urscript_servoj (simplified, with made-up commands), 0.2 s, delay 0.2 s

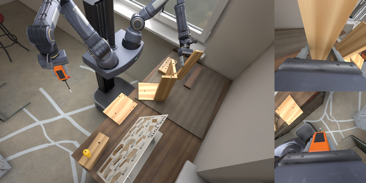R joints 10 -31 -34 100 -32 91 -17, 102 -500 354, 0 0 -100, -50 -87 0, 42. L joints 33 34 21 112 -95 -31 50, 550 165 195, 63 -66 -40, -59 -75 30, 74. Torso joints 589. Base. Camera 653 -681 970, -26 47 -84, 79 60 9
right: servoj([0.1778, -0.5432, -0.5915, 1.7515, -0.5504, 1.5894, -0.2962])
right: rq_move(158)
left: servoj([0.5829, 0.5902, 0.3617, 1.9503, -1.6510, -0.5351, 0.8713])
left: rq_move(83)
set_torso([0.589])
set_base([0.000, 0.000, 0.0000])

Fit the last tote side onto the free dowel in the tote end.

right: servoj([0.1782, -0.5434, -0.5893, 1.7494, -0.5501, 1.5920, -0.2959])
right: rq_move(181)
left: servoj([0.5908, 0.5561, 0.2805, 1.9559, -1.9359, -0.5896, 0.7384])
left: rq_move(106)
set_base([0.000, 0.000, 0.0005])
